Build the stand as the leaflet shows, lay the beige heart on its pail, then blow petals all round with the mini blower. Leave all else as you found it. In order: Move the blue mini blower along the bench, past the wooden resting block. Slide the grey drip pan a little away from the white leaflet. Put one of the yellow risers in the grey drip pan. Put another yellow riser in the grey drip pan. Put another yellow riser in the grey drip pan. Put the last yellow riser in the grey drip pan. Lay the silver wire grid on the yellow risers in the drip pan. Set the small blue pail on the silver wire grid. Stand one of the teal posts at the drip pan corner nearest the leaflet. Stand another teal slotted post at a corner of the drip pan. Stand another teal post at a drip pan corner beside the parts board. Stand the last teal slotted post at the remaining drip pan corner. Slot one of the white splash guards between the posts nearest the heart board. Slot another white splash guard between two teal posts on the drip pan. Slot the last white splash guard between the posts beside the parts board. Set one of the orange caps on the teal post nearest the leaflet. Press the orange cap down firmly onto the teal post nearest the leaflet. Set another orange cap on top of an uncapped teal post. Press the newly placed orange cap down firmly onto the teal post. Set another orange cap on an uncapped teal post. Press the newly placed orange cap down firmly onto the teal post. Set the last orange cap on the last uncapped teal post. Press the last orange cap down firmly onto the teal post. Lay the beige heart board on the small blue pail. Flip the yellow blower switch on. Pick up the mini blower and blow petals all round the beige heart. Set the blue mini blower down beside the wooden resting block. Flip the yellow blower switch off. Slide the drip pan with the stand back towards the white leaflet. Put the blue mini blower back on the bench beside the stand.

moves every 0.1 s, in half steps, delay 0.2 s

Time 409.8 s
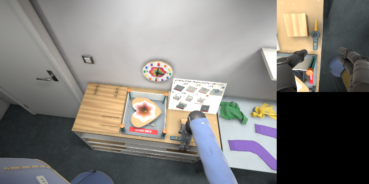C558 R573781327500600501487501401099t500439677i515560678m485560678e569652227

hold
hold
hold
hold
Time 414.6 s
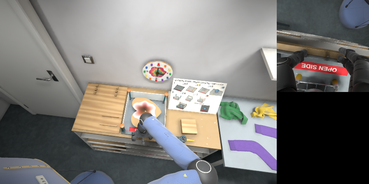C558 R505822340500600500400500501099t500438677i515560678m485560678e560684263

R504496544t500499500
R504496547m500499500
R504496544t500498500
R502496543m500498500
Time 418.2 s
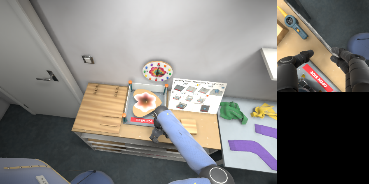C558 R541801336511599494425504434051t500461677i515535678m485535678e564664255

R612512517491430489500t500507498i500493499m500493499e498494510
R606512520491436489500t500502500i500499500m500499500
R572514516496456492500i500502500m500501500e501516503
R536516511499476494500t500498501e503534492
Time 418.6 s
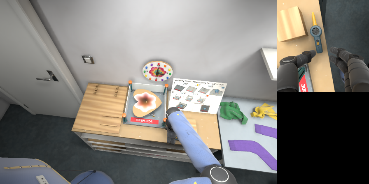C558 R566805338521598494470501405039t500468676i515530678m485530678e564661255

R512510504
R500502500499498497500
hold
hold
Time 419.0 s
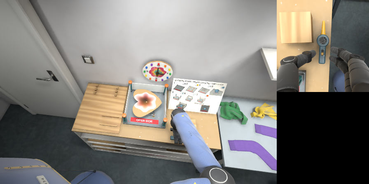C558 R575808340525597496485500401043t500466677i515533678m485532678e565664254

hold
hold
R496514499502498501500
R496532499
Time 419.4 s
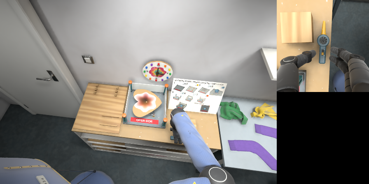C558 R575808340525597496485500401043t500466677i515533678m485532678e564664254

R496544499500498500500
R497544501t500504500i500497500m500496500
R497540501t500505500i500496500m500495500
R496532499t500505500i500496500
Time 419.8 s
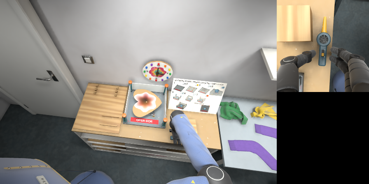C558 R574816340525597496487500401043t500467677i515533678m485532678e564668256

R497516498t500505500i500496500m500495500
Rt500505500i500496500m500495500
Rt500505500i500496500m500495500
Rt500502500i500496500m500495500
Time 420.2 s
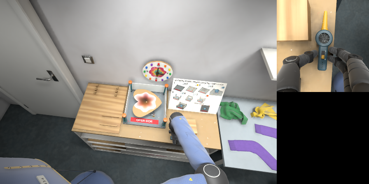C558 R574822340525597496487500401031t500473677i515528678m485526678e563673257

Rt500499500i500496501m500501500
Rt500502499i500501500m500499499
Rt500515495i500492498m500490497
Rt500527489i500483493m500480493
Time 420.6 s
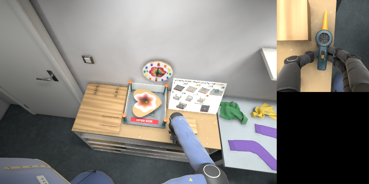C558 R574822340525597497487500401028t500474677i515524678m485525678e563673257

R496494499t500533484i500475490m500473490
R482486497m500473489
R463476494i500475490
R424478486
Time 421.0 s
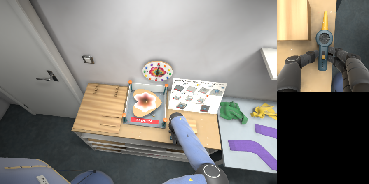C558 R574822340525597497487500401023t500478676i515524678m485524678e563673257

R392484481500498500500
R376488479e496504512
R373490483500498500500e491504528
R371490493e488508538
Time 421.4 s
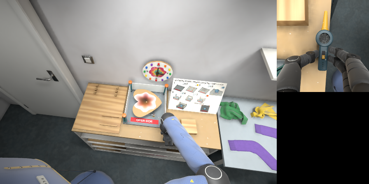C558 R556818337525597498488501401023t500478676i515524678m485524678e564671256

R373490504e482510553
R377490517499500502500e475510568
R379490530499498502500e468512578
R380490543499498502500e457516590
